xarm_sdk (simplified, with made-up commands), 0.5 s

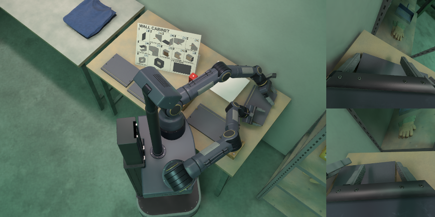R 620 199 37, 84 -12 -52, -36 -85 -39, 81. L 730 332 41, 57 -51 -65, -43 -85 30, 106. Base. Camera 15 -620 1924, 0 45 -89, 99 -9 -4
right.set_servo_cartesian([620.0, 199.4, 37.3, -143.2, -49.1, -52.8])
right.set_gripper_position(626)
left.set_servo_cartesian([730.2, 331.8, 40.7, 154.8, -44.5, -8.4])
left.set_gripper_position(816)
base.move(0.0, 0.0, 0.0)

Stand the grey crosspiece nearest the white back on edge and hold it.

right.set_servo_cartesian([611.0, 214.1, 88.9, -141.9, -48.7, -53.0])
right.set_gripper_position(615)
left.set_servo_cartesian([714.5, 332.3, 91.2, 153.3, -44.0, -8.1])
left.set_gripper_position(804)
base.move(0.1, 0.1, 0.0)
